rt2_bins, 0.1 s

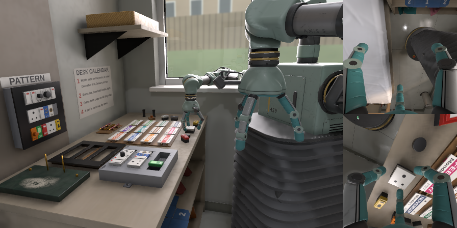R 276 -465 32, 0 0 -100, 85 -53 0, 70, tips 0 -43 147, 37 22 147, -37 22 147. L 360 220 228, 0 0 -100, 0 -100 0, 142, tips 0 82 147, 71 -41 147, -71 -41 147. Base. Camera 666 628 398, -24 -94 -24, -97 26 -3

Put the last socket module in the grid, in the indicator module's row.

0 128 128 128 128 128 128 144 128 130 128 126 127 128 130 127 128 128 128 128 128 128 128 0 128 128 128 128 128 128 128 128 128 128 128 128
